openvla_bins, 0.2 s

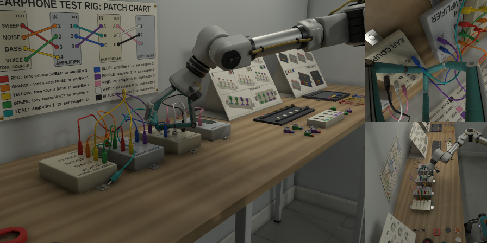R -88 26 1002, -58 76 29, -80 -60 -2, 11, tips 0 -16 165, 9 4 166, -9 4 166. Base. Camera 318, 0 -97 -25

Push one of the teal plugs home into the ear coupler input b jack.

128 128 128 128 128 128 0 128 128 128 128 128 128 128 128 128 128 128 128
